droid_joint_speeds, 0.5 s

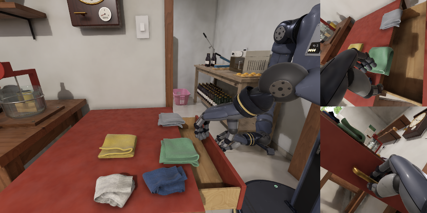R joints -4 13 -56 75 -104 -58 123, 428 -47 707, 79 2 -61, 61 2 79, 1, tips 15 37 124, 21 53 126, 4 54 124, -12 57 121, -28 53 109. L joints 50 52 -59 100 74 -50 -12, 557 180 918, 6 -7 -100, -64 76 -10, 44, tips 15 -17 124, 21 -77 125, 4 -76 125, -13 -77 122, -28 -79 109. Torso joints 734. Base. Camera 720 548 1161, -1 -94 -35, -100 2 -3

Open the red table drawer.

[-0.05, 0.02, -0.02, 0.04, -0.02, -0.04, -0.01, 1.00, 0.000, 0.000, 0.000, 0.000, 0.000, 0.000, 0.000, 0.000, 0.000, 0.000, 0.000, 0.000, 0.000, 0.000, 0.000, 0.00, 0.00, 0.00, 0.00, 0.00, 0.00, 0.00, 0.54, 0.000, 0.000, 0.000, 0.000, 0.000, 0.000, 0.000, 0.000, 0.000, 0.000, 0.000, 0.000, 0.000, 0.000, 0.000, 0.000, 0.000, 0.000, 0.000]
